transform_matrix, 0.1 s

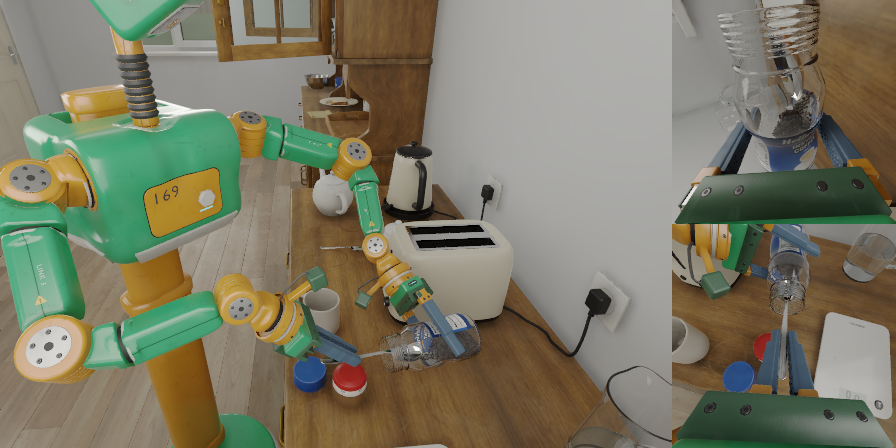R 428 75 920, 38 60 -70, 84 -54 -1, 10. L 538 208 889, 84 -24 -48, -42 26 -87, 73. Camera 692 -283 1419, -56 67 -49, 77 64 1
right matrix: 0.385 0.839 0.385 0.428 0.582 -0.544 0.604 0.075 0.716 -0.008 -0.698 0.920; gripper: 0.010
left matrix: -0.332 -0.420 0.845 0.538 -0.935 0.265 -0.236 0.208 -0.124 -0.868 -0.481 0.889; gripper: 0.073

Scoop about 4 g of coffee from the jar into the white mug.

right matrix: 0.405 0.838 0.364 0.439 0.611 -0.545 0.574 0.097 0.680 -0.010 -0.733 0.922; gripper: 0.000
left matrix: -0.333 -0.420 0.844 0.537 -0.935 0.264 -0.238 0.207 -0.123 -0.868 -0.480 0.891; gripper: 0.064
